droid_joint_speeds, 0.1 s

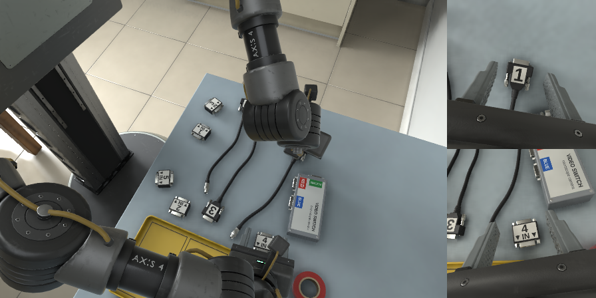R joints 81 6 -116 33 -43 62 -148, 647 -63 49, -22 71 -67, 96 29 0, 62. L joints 96 -9 -142 58 -72 23 66, 609 176 48, -1 43 -90, 100 3 0, 62. Torso joints 720. Camera 689 -240 725, -29 40 -87, 84 54 -3

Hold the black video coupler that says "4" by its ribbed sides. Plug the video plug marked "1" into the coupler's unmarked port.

[0.00, 0.02, 0.02, 0.04, -0.01, -0.02, -0.01, 0.46, 0.01, 0.00, 0.01, 0.02, 0.00, 0.00, 0.01, 0.44, 0.000]
